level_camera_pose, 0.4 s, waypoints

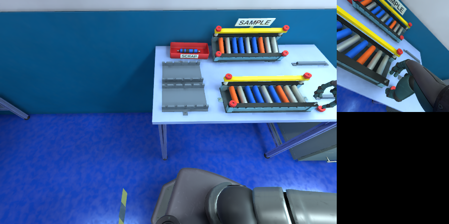R 646 505 375, 0 100 0, 4 0 100, 42, tips 15 19 124, 24 75 125, 6 75 125, -10 40 66, -22 39 60. Base. Camera 573, 0 85 53, 100 0 0
R662626344500600500504500600042t500500500i500500500m500500500r500500500l500500500 B500500500

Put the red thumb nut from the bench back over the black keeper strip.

R673628344500600500531500595042
